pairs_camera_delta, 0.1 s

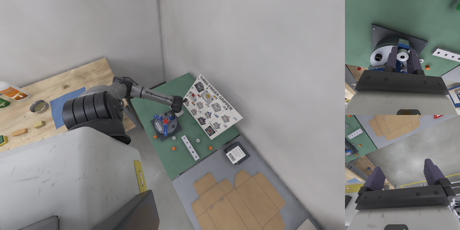R 288 445 44, 0 41 91, 34 86 -38, 94. L 28 -2 878, 0 41 91, 60 73 -33, 26. Base. Head 70 66. Camera 918, 0 -41 -91

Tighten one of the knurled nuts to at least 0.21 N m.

R: position x=+0 y=+0 z=+0 | L: position x=+1 y=+0 z=+0 rotation rx=+0.0 ry=+11.4 rz=+24.2 grip=-13 | base forward=+0 left=+0 turn_left=+0.0
